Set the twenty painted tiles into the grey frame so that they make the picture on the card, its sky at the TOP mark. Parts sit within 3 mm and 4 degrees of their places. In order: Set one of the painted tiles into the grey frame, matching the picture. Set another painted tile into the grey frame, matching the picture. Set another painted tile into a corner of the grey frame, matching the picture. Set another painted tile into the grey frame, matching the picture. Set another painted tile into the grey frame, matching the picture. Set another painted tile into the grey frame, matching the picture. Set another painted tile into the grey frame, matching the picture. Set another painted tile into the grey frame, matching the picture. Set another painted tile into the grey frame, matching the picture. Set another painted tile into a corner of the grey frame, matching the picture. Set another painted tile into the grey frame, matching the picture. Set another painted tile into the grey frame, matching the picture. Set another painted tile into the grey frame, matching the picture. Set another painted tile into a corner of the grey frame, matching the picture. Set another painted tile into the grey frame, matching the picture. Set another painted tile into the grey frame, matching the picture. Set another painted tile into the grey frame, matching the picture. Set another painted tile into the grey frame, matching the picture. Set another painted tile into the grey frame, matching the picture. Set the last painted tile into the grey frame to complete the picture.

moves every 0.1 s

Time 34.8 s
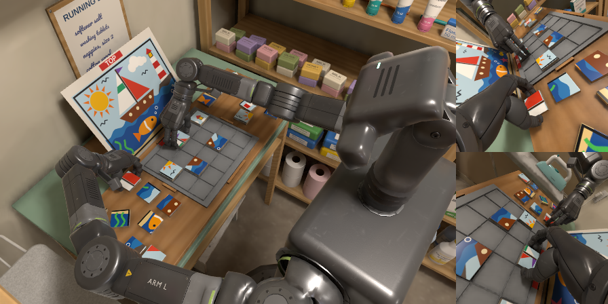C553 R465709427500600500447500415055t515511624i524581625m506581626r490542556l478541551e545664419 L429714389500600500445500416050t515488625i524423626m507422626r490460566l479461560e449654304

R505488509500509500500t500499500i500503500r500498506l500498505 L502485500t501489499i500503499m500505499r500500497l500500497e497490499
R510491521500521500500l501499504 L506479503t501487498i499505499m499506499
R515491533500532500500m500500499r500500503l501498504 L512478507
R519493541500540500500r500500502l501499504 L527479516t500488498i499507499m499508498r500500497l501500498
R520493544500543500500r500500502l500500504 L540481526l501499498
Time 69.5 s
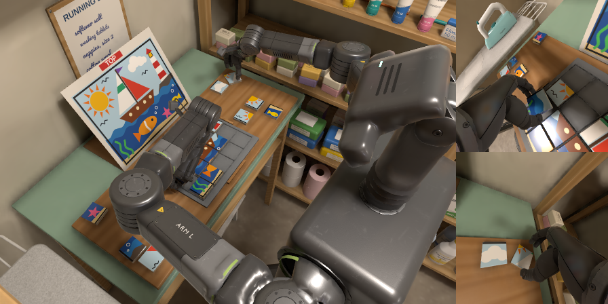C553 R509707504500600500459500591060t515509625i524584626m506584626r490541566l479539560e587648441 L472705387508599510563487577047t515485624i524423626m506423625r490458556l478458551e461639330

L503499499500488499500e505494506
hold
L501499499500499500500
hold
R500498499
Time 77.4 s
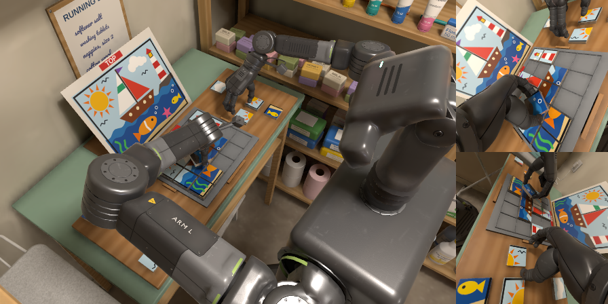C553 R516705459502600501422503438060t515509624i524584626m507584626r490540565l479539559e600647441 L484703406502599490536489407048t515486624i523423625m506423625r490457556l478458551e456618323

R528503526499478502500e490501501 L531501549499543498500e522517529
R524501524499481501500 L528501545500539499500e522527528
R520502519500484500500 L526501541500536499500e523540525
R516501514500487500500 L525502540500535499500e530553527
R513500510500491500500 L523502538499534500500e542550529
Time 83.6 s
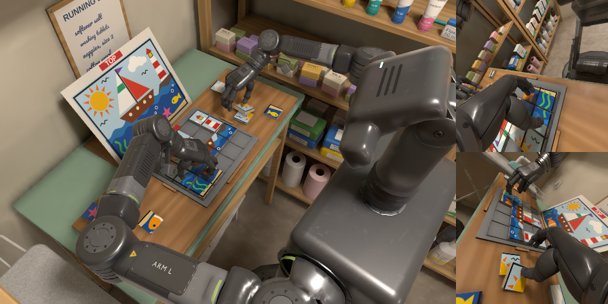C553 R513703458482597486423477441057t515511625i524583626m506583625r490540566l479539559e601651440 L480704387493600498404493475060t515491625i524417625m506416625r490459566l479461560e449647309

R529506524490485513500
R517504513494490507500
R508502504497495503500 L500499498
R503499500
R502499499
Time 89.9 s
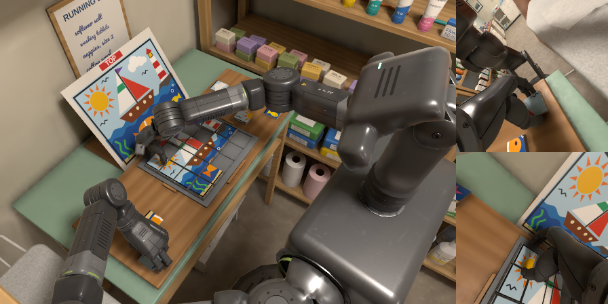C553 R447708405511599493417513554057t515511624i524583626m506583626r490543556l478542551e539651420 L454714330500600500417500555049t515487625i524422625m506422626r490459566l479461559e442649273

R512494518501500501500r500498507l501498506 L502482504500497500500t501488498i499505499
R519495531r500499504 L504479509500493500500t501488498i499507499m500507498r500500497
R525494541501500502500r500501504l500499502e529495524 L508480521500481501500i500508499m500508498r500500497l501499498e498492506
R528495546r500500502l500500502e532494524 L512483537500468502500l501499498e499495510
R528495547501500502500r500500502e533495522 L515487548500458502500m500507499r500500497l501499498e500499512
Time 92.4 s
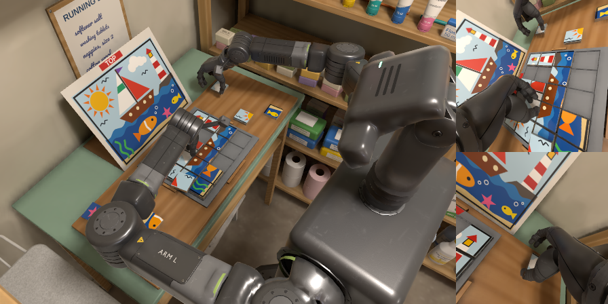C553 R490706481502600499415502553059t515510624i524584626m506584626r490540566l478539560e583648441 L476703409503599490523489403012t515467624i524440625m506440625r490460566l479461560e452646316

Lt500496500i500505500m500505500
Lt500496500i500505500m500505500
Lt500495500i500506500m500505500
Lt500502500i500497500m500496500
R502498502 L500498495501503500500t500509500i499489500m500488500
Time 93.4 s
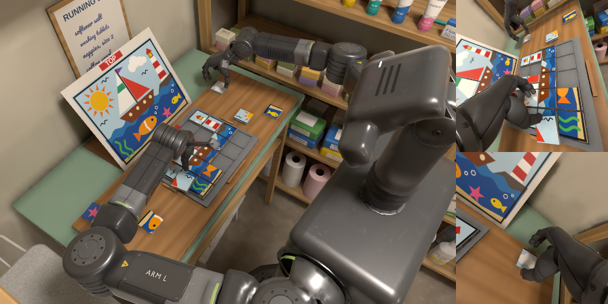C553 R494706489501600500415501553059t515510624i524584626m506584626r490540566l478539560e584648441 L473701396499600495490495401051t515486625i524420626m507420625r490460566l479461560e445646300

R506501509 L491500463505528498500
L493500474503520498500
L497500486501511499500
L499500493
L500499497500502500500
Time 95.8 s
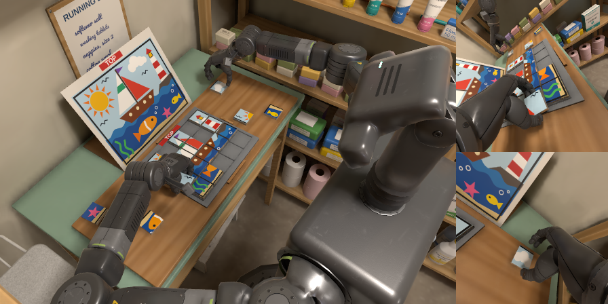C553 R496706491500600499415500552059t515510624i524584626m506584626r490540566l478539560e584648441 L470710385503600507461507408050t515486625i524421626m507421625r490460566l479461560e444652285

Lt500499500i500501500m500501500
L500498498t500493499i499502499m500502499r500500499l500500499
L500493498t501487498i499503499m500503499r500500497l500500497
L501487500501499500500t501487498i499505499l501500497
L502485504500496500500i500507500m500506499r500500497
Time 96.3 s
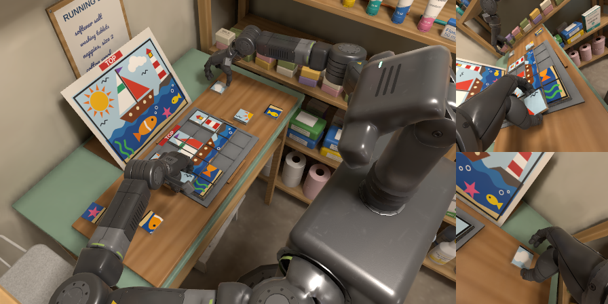C553 R495706491500600499415500552059t515510624i524584626m506584626r490540566l478539560e584649441 L470707385503600507461508408048t516484624i524421625m507421625r490460563l479461557e443651285

L503487510499491501500t500489499r500500497l501499497
L507490524497480501500e505505524
L511491537495468501500i499507499r500500497e511510541
L514492549494459500500i499506499m499506499r500500497l500500498
L514492554494454500500
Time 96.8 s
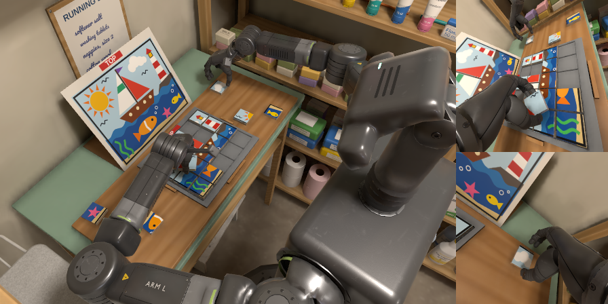C553 R495706491500600500415500552059t515510624i524584626m506584626r490540566l478539560e584649441 L473704398501600501498501400048t515485624i524423626m507422625r490460560l479460554e447653299

L514495555494453500500e534496575
L514499555494452499500t501487498r500499498l500499498e545493578
L513502553494454498500e554493573
L513503548495457497500e561495565
L510503538497466497500r499499499l500499499
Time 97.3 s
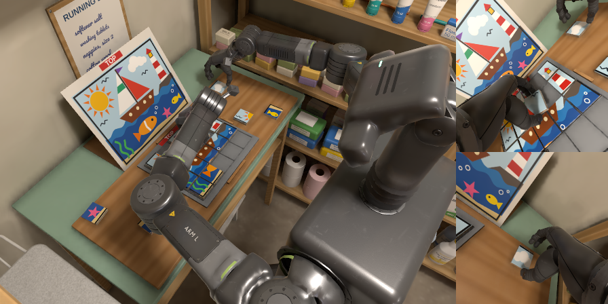C553 R496707491500600499415500552059t515510624i524584626m506584626r490540566l478539560e584648441 L480704427509599492572488432048t515485624i524422626m506422625r490459557l479459552e469651334

L507502526498475498500
L503501512499486499500
L502500504500493500500r500498499
hold
hold
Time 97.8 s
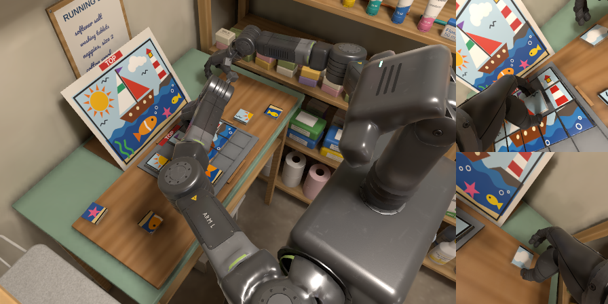C553 R495706491500600500415500552059t515510624i524584626m506584626r490540566l478539560e584648441 L482705432511599493583486446048t515485624i524422626m506422625r490457556l478458551e481649344

L501499499
hold
hold
R501505499 L500504498
R501512499 L500510498500501500500
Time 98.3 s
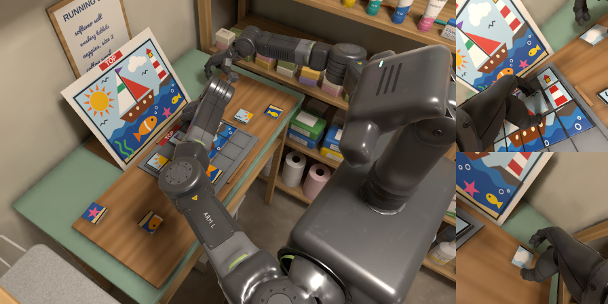C553 R496707491500600500415500552059t515510624i524584626m506584626r490540566l478539560e584649441 L482706432511599493583487446048t515485624i524422626m506422625r490457556l478458551e481650344

R500517499 L500512498
R500515499t500503500i500498500m500497500 L501509499t501491499i500504499m500504499
R501511499t500505500i500496500m500495500 L501506499t500497500i500501500m500501500
R501505499i500496500m500495500 Lt500501500i500499500m500499500
Rt500504500i500495500m500494500 L500501498t500501500i500499500m500499500
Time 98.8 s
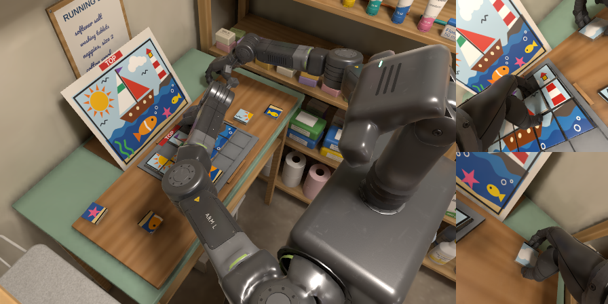C553 R496714492500600499415500552052t515513624i524581626m506580626r490540566l478539560e583652440 L482711433511599492583487445049t515486624i524421626m506421626r490457556l478458551e483652344

Rt500504500i500495500m500494500 L500498498t500502500i500498500m500498500
R500499498t500499500i500495500m500499500 L499492498t500502500i500498500m500498500
R500498498t500501500i500499500m500499499 L499486498t500505500i500495500m500495500r500501501l500501501
R500492498t500507500i500498500m500497499r500500499l501500499 L498487493500497500500t500504500i500496500m500496500r500501502
R500485497t501512499i499497500m500495499r500500497l501500497 L495491485500493501500r500502506l501502505
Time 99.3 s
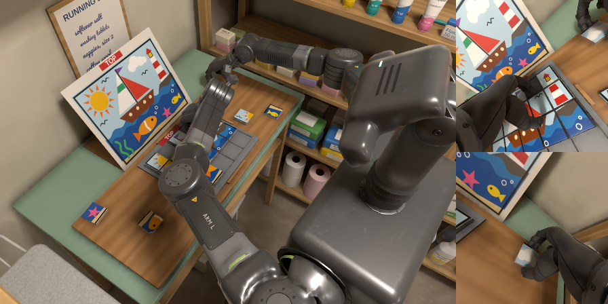C553 R496714491500600499415500552049t515513625i524578626m506578625r490540566l478539559e583652440 L482707432511599493583487446059t515490624i524417626m506416626r490458557l478459552e481651343

R498479494t501513498i499496499m500494499 L488493469501484501500r500501504l501501504e477501485
R494477486t501513498i499493499m500492498r500500497 L481493454501475502500r500502507e468498478
R486478470499501498500r500500497l501500498e499489503 L476492442501468503500l501502503e465496474
R478481455498501497500l501501498e493490502 L474493437500465503500t500499500r500501504l501501503e469500472
R472485445498501496500r500500497l501501498e486493500 L474495436500464503500r500500502e473504471
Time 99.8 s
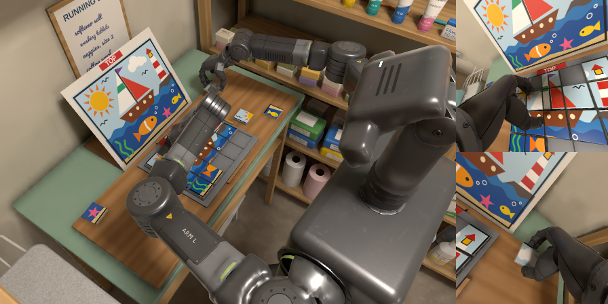C553 R489704479502600498415503553047t515515624i523577626m507577625r490540561l479540555e583647441 L472704408509600500599491490060t515491624i524416625m506416626r490460565l479462558e467651332

R470490441498501496500r500500497l500500498e481498498 L474497436499464503500e474498472
R470496439498501496500e476501496 L474499436499464503500l500500501e473485474
R470500439497500496500r500501498l500500498e472502494 L474499436498463503500l500500501e473474474
R471503442497500496500 L474501436498463502500e475470474
R474504447498500497500 L474503437498464502500e478470474
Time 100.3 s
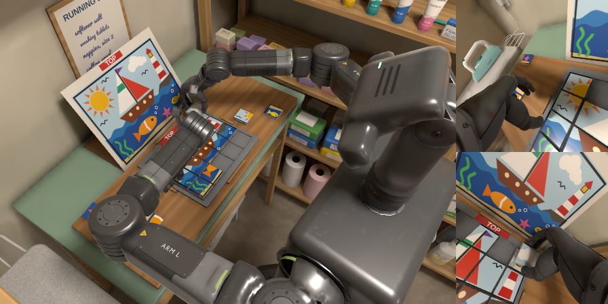C553 R477703453509599494416510554047t515515624i523577626m507577625r491541558l479540553e572647439 L460704381503600503590496543060t515490624i524416625m506416626r490460566l479461559e453644318

R480504458498501497500r499501499l500501499 L475504439497466502500e481471474
R486503470 L477504445497468502500e485475476
R493502484 L483503457497475501500e490479483
R497500492t500512499r500501499l500501499 L488502469498482500500e493483487
L494501483499490500500e497487495
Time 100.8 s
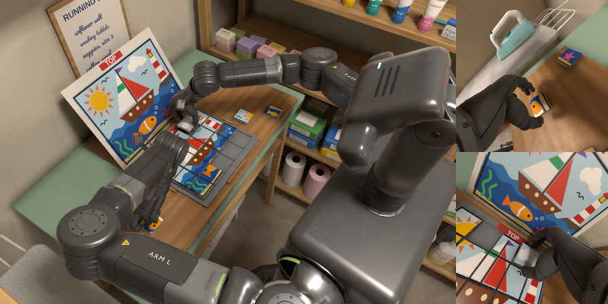C553 R470705440511599493417513554047t515515624i523577626m507577625r490542557l478541552e564649436 L450706357500600500561500579059t515490624i524416625m506416626r490460566l479461559e446632307

L497500492e500491501
hold
hold
hold
L501499499500499500500
hold
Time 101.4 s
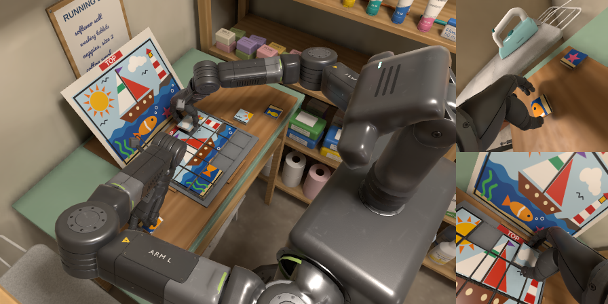C553 R470705440511599492417513554047t515514625i523577626m507577625r490542556l478542551e564648436 L449707355500600500558500582059t515490624i524416625m506416626r490460566l479461559e446630307

L501499499500500500500
hold
hold
R501499499
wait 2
R502505501500501500500 L500505499
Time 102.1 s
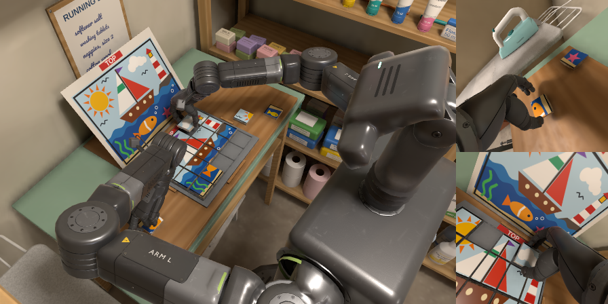C553 R470705440511599492417513554047t515514625i523577626m507577625r490542556l478542551e564649436 L449707355500600500558500582059t515490624i524416625m506416626r490460566l479461559e446630307

R502510503500503500500 L500512499
R502512503 L500517499
R501509501500502500500t500510499i500496500m499495500r500501500 L500516499t500497500i500502500m500503500
R501506500t500503500i500499500m500498500 L500511499t500495500i500505500m500505500
R501504499t500499500i500501500m500501500r500499500 L501506499m500505500
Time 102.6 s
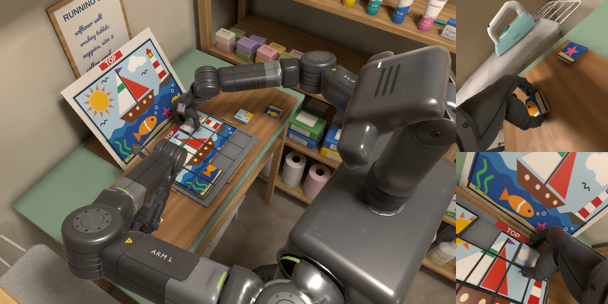C553 R471710441511599492419514557048t515514625i524578626m506577626r490543556l478542551e565651436 L449714355500600499558500582054t515488624i524419626m506419626r490460566l479461559e447634308

Rt500498500i500501500r500499500 L501502499t500501500i500505500m500505500
R501498499t500498500i500502500m500502500 Lt500502500i500505500m500505500
R500492499t500498500i500503500m500503500 Li500505500m500505500
R501486499t500496500i500506500m500506500r500500502l500499501 L500498500i500505500m500500499
R503487499501498500500t500497500r500500504l500498504 L500492500t500498500i500501500m500501500
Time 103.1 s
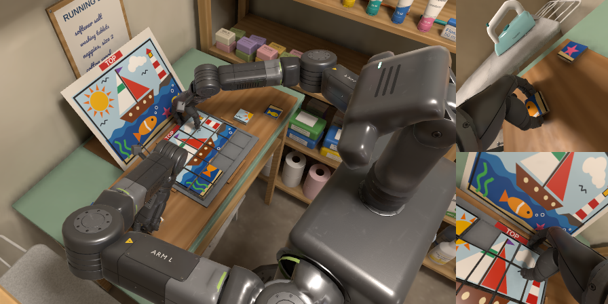C553 R471707441511599492419514557057t515510625i524582626m507582625r490542557l478541552e565650436 L449714355500600500558500582051t515490624i524425626m506424625r490460566l479461559e447634308

R506492501501495501500r500499504l500499503 L501485500500501500500t500492499i500501499m500502499r500500499
R512495502501488501500r500499506l501498505 L503481501500504500500t501487499i499503499m500505499r500500497l500499498
R519495504500482501500t500501500l500500503 L506480504500510500500t501487499i499505499m500506499l501500497
R525495505500477502500r500499504l500500503 L513481511501522499500i499506499r500500497e501482503
R527495505501475502500r500500502l500500502 L520484519501534499500i500507499m500507498r500500497l501499498e503481507
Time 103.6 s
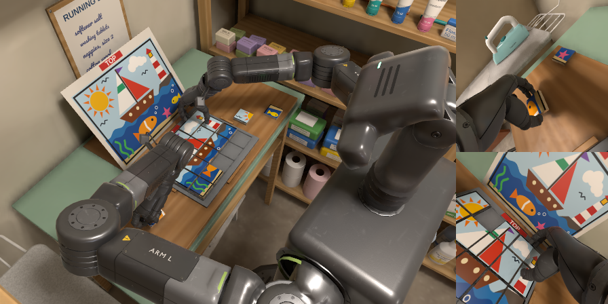C553 R477705443511599495408512538060t515509625i524584626m507584625r490540564l478540557e573649439 L451707357500600500569500573048t515486624i523424625m506424625r490460563l479461557e446629308

R527495505501475502500r500500502 L525488524501543499500r500500497l500500498e504481508
R526496505500475502500 L527492526501547498500t500488499r500500497l500500498e504486507
R526496506500475502500l501500501 L527494526501549498500m500506499r500500497l500500498e503487504
R526497505500474502500 L527496526501549498500e502488502
R526497505500474502500 L526495526500548498500r500499498l500499498e501488501
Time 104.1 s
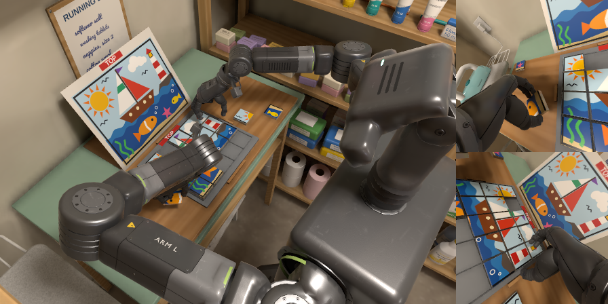C553 R490704446508600501400508496059t515510625i524584626m507584625r490540566l479540559e587647441 L464703370504600500600496503047t515487624i524425625m506425625r490460559l479460553e448621311

R526500505499474502500 L527497526500549498500e500492499
R527499506499474502500 L527497527500549498500e499493497
R526499506499475502500 L527498526500549497500t501488499r499499498l500499499e500494498
R526501505499475502500 L527499526499549498500e500495499
R526500506499475502500 L527500526499548498500e502496503
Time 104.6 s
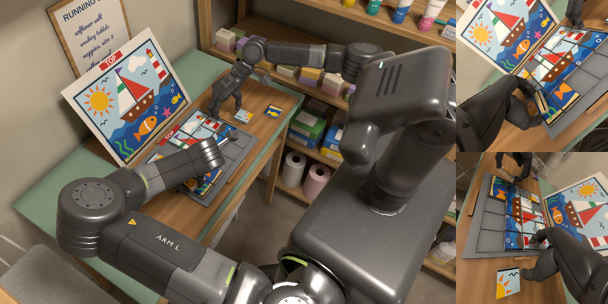C553 R504704450503600502413504451059t515510625i524584626m506584625r490540566l479540559e595648441 L479702385504600493563492423047t515487624i524425625m506425625r490459556l478459551e449618311

R526502505499474501500 L527501527499548498500r500498499l500499499e504496507
R526502506499474501500 L527501527498548498500e507495512
R524503505499477501500 L525501526499546499500e510494516
R522503504499479501500 L525502524499544499500
R517501503499483501500 L523502523499541499500
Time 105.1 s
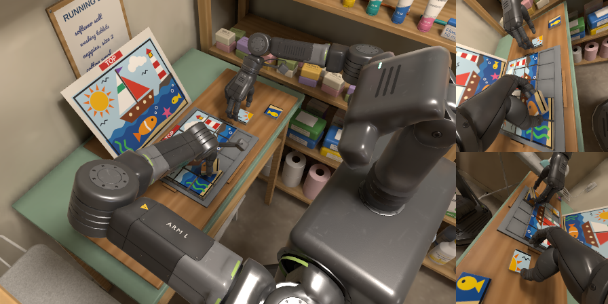C553 R515706452500600501436501423059t515510625i524584626m506584625r490540566l479540559e596649441 L490704396499599488498488401047t515487624i524425625m506425625r490457556l478458551e453616318

R512499502499487501500 L522501522499539500500e510520519
R508500501500492500500 L520502519499534500500e506534515
L516502513500527500500e505534512
L510501508500518499500e505522509
L505499504501510500500
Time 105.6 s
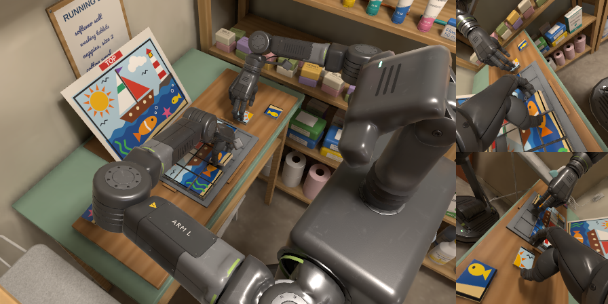C553 R518707453500600500446500416059t515510625i524584626m507584625r490540566l479540559e596649441 L499705405493599488448487416047t515487624i524425625m506425625r490457556l478458551e456627325

R501498498500500500500 L502499501500504500500
hold
L500499498500500500500
R500499499
hold
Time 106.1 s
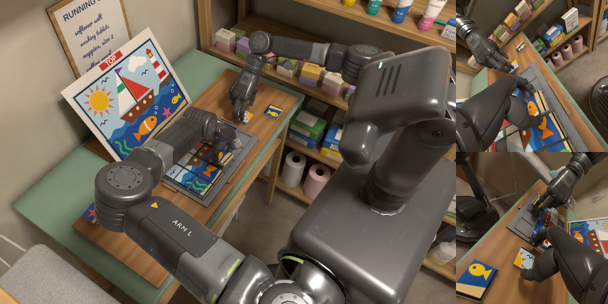C553 R518706453500600500446500416059t515510625i524584626m506584625r490540566l479540559e596650441 L499705406493599489446487417047t515487624i524425625m506425625r490457556l478458551e457627325

R500500499 L500499499501500501500
R501505498500499500500 L501501499505501504500
R502511498 L502503498509502508500
R502515498 L503505497512503510500t502488499e499493498
R501515498t500501500i500499500m500498500 L503507497512503510500e497503496
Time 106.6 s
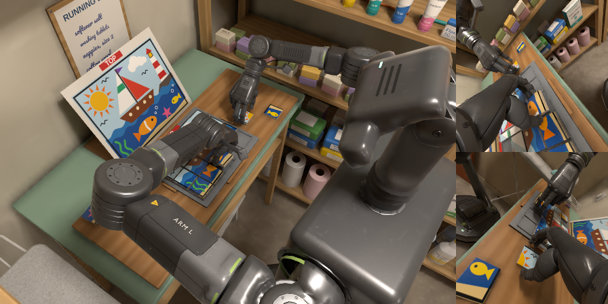C553 R519710453500600500447500415059t515510625i524584626m506584625r490540566l479540559e595651440 L499707406484599499445490417047t515487624i524425625m506425625r490457556l478458551e457625325

R501511498t500504500i500496500m500495500 L502508498509502507500
R501507498m500495500 L502508498505501504500t501490499i499505500m500505499
R500502499t500504500i500496500m500495500 L501505499t500496500i500502500m500502500
Rt500504500i500495500m500495500 L501504499t499500500i500499500m500499500
Rt500504500i500495500m500500499 Lt499501500m500499500
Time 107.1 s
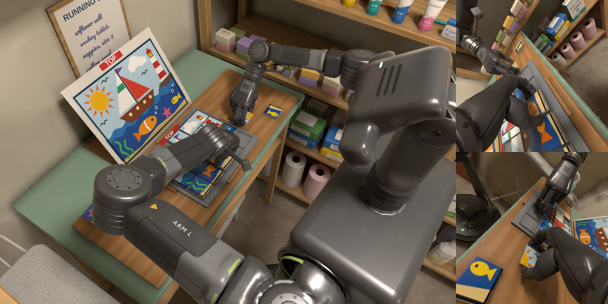C553 R519714453500600500447500415050t515513625i524579626m506579626r490540566l479540559e595653440 L500710406477597507444493417049t516488625i524424625m507424626r490457556l478458551e456628324

R500498499t500499500i500495500m500501500 L500499498t500502500i500498500m500498500
R500492499t500501500i500499500m500498500 L500494498t500502500i500498500m500498500
R500486499t501506499i500497499m500495499r500500499l500500499 L499487498t500505500i500494500m500494500r500501501l500500501
R496480497500503500500t501512499i499496499m500493499r500500497l500500497 L495487497500500499500t500503500m500493500r500502504l500502504
R491478493501507499500t501513498i499495499 L488491493499499497500t500501500l500501503
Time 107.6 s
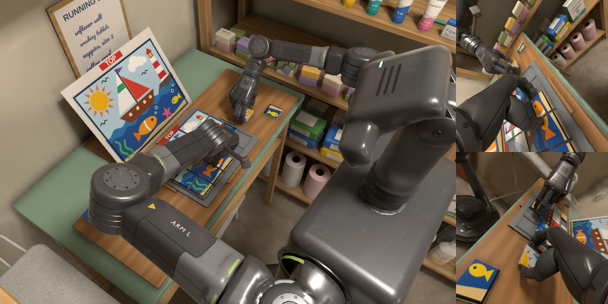C553 R518709453500600500445500417048t515514625i524577625m507577625r490540564l479540557e596651440 L499707405478597507444493417060t516492625i524417625m507417626r490458558l478459553e455626324

R477479484501516499500t500513498i499494499m500494499r500500497 L472494486497498494500t500499500r500502507l500501504
R463482476502525499500r500500497l500500498e498492502 L455493478496497492500i499499500r500501505
R453486470502532498500i500493499l501501498 L442493472496497491500r500500504l501502504
R449489468502535498500m499493499r500500497l501501498 L437494469496497490500r500500502
R447493467502537498500t501512499r500500497l500501498 L436495469496497491500r500500502l501501503
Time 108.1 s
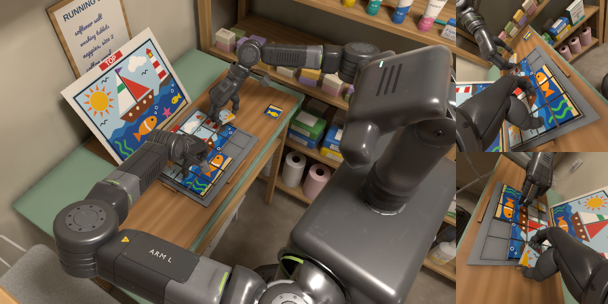C553 R499703441504600502413505450047t515514624i524577625m506577625r491540560l479541554e593648441 L475704394492600500448496415060t516491625i523416625m507416626r490460564l478461558e446628307

R447495467501537498500 L436495469497497492500r500500502e486515458
R447497468501537498500r499501497l500500498 L438497469498497495500e490512463
R447499468501537498500 L437498469499497497500l500500501e493511465
R446501468501538497500l500501498 L437500468500497498500e495511469
R447503469501537497500 L437501468501497499500e497510473
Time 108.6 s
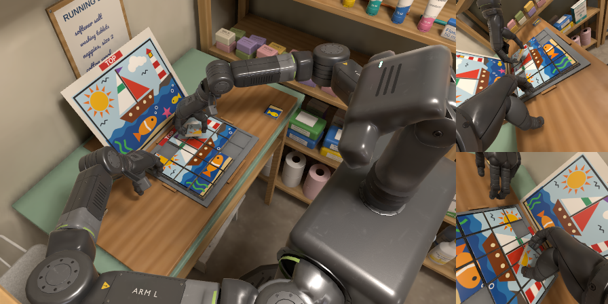C553 R476702427509600499401509504047t515514624i524576625m506577626r490541557l479541552e573648439 L447704381499600498451498413060t516491625i523416625m507416626r490460566l478461559e441634288

R449504470500536497500m500494498r500502499 L438503468501497500500e498511479
R453504472500534498500 L438503469501497500500e500510484
R464504478500527498500 L441504470501497500500e500510492
R475503485501519499500 L445503473501497500500e501509499
R487501492501511499500 L457503478e501508504
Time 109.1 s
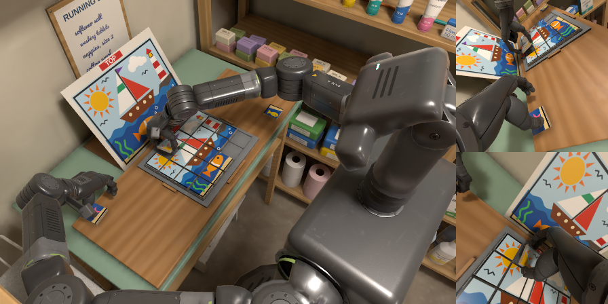C553 R454705415511599493416514552047t515514624i524576625m506576625r490543556l478542551e548649427 L415706365500600500456500410060t516491625i523416625m507416626r490460566l478461560e440639281

R495499497 L471501485500499500500
R501499500500501500500 L486501492500499500500
R502499500 L494499497
hold
hold
hold
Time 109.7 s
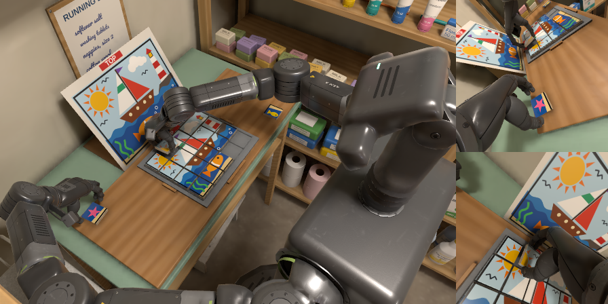C553 R454705414512599493417514554047t515514624i524576625m506576625r490543556l478542551e546649426 L408707362501600500457501410060t516491625i523416625m507416626r490460566l478461560e441641282

hold
hold
R502499501 L503498501
L503498502
L502498501
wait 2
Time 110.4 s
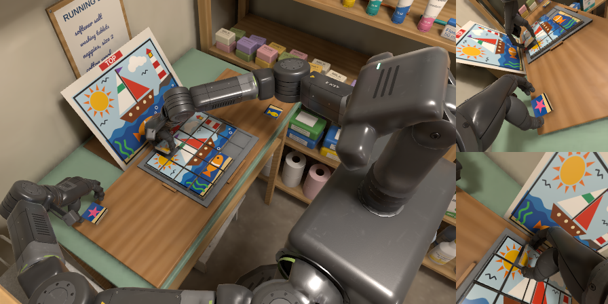C553 R454705415512599493417514554047t515514624i524576625m506576625r490543556l478542551e546650426 L409707362500600500457500410060t516491625i523416625m507416626r490460566l478461560e441641282

R502505500 L502505500
R502510501 L502512501
R502513501 L503517501
R501510501t500510499i499496500m500496499 L502516501t499497500i500503500m500503500
R502507500t500503500i500499500m500498500 L502511500t499495500i500505500m500505500
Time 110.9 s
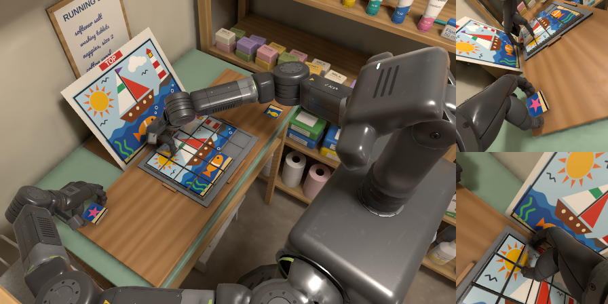C553 R454710415512599493417514554048t515514624i524577625m506577625r490543556l478542551e546652425 L409713362501600500457500410058t515490625i523418625m507417626r490460566l478461560e441644284

R501503500t500499500i500501500m500501500 L502505500m500505500
Rt500499500i500501500m500501500 L502501500t500496500i500505500m500506500
R502498500t500498500i500502500m500502500 Lt500496500i500505500m500506500
R502492500t500498500i500503500m500503500 L501499500t500496500i500501500m500501500
R502486501t500495500i500506500m500506500r500499501l500499501 L501498499m500501499
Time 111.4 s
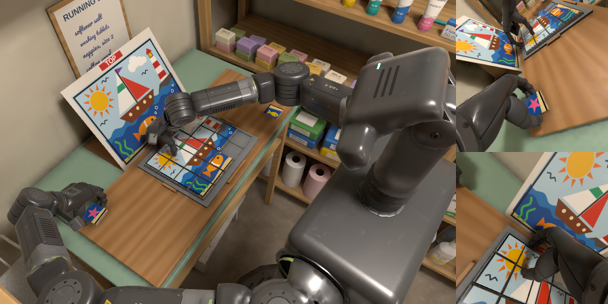C553 R454709415512599493417514554053t515511625i524580625m506580625r490543556l478542551e546652425 L409714363500600500457500410050t515487625i523422625m507422626r490460566l478461560e442645284

R505487503500498501500t500497500i500505500r500497503 L501492499t501492499i500502500m500503499r500500498l501499498
R512492505500495501500t500499500r500498506l501498505 L502485500t501489498i500505499m499506498r500500497
R527495512500487501500r500499504l500499504 L506480503i500506499l501500497
R541494520501480501500r500500503l501498504e545494527 L514479507499501501500t500489498i500507499m500508498r500500497l501500497e498486497
R552493526501475502500r500500502l501498503e558492530 L530480516499502501500m500507499r500500497e498484499
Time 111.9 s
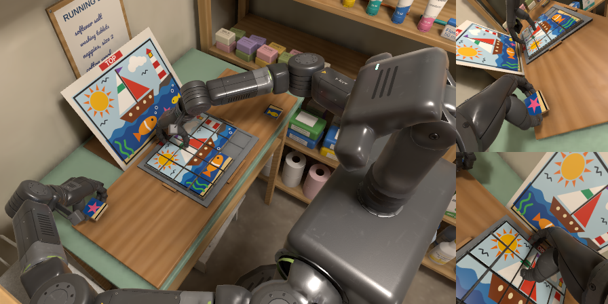C553 R462706419511599495410512541060t515509625i524584625m506584625r490540561l478540556e557650432 L411709363500600500457500410048t515485624i524423625m506422625r490460563l479461557e441642282

R556493527500472502500r500500502l501499503e562491526 L545482525498502501500t500488499l500500498e498484502
R557495526500472502500r500500502e563493520 L555487531498502501500r500500497l500500498e500488508
R556496527500472502500r500500502e561493514 L559490533498502501500e500489515
R555496526499472502500r500500502l500500501e558493509 L560493533498502501500r500499497l500499498e502489521
R555497527499471502500r500500502e554493504 L561496533498502501500e503489526
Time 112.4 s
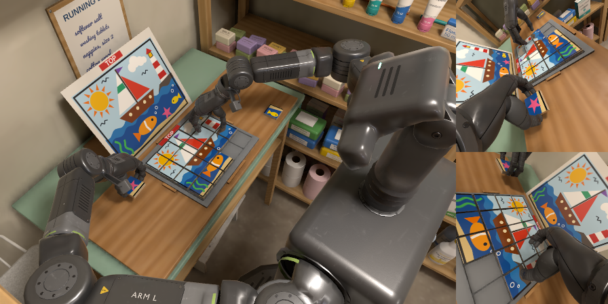C553 R492704434508600501401508491059t515509625i524584625m506584625r490540565l479538559e587646442 L439703379498600496454495411048t515485624i524423625m506423625r490459559l479460553e441635287

R556499527499471503500 L560496533499503501500e505489531
R556500528499471502500l500501501 L561497533499503501500t501488499r500499498l500499498e508489537
R557501527499472502500 L561498533498502501500e511490541
R555500527498472502500 L560499533498502501500e514492543
R556504526498472501500 L560501532498502501500r499499499e517494543
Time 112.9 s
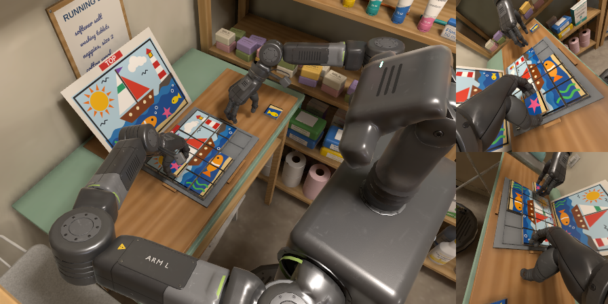C553 R516704446503600503414504450059t515509625i524584625m506584625r490540566l479539560e608644441 L465702394496600493451492413048t515486624i524423625m506423625r490458556l478459551e445629304

R554503526498471501500 L560501532499503501500e521494545
R552503525498473501500 L559501532499503501500e526495548
R548503523498475501500 L558503531498502501500e530499548
R538502518498480501500 L557503531498502501500e533501545
R527501512499486500500 L553503528499502501500e533508541
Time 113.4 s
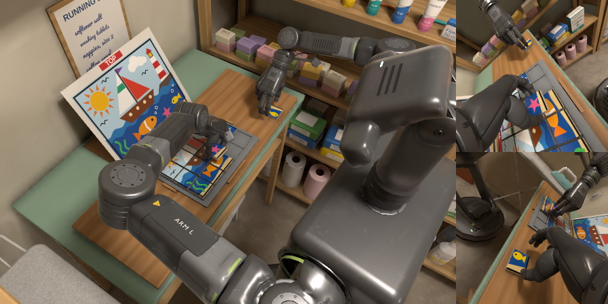C553 R540706458499600500442500418059t515509625i524584625m506584625r490540566l479539560e614643439 L494704410494599489447488416048t515486624i524423625m506423625r490458556l478459551e458628327

R514501506500492499500 L541503521e526514530
R506500501 L529502514500501500500e518516518
R501498499 L514500507e510513509
L506499502e505510504
R500499499500500500500 Le502506502
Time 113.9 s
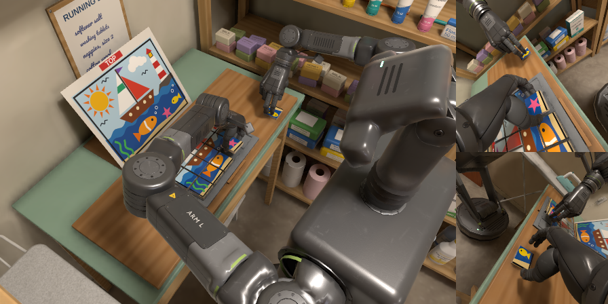C553 R544706460500600500448500414059t515509625i524584625m506584625r490540566l479539560e614643439 L507705418493599489446487417048t515486624i524423625m506423625r490458556l478459551e465634335

hold
hold
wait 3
R500498498
R499498497 L499499497500500501500
hold
